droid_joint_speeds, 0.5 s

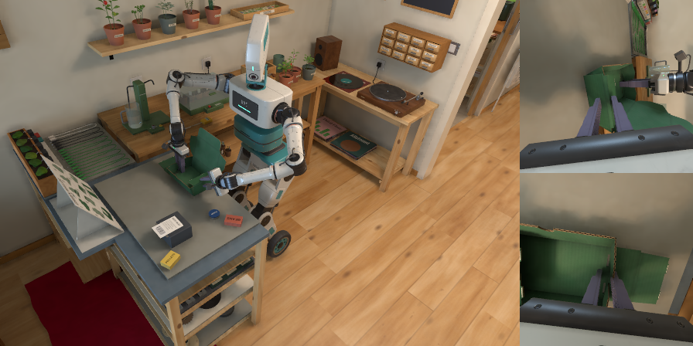R joints 105 24 -126 92 -75 61 59, 482 -131 27, 0 0 -100, 1 -100 0, 22. L joints 78 52 -99 92 -38 46 9, 480 86 77, 1 -83 -56, 1 -56 83, 25. Torso joints 336. Base. Camera 1265 1284 1307, -54 -55 -63, -74 67 5

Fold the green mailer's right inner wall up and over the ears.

[-0.08, -0.05, 0.08, -0.26, 0.23, 0.22, -0.25, 0.83, 0.00, 0.00, 0.00, 0.00, 0.00, 0.00, 0.00, 0.81, 0.000, 0.000, 0.000, 0.000]
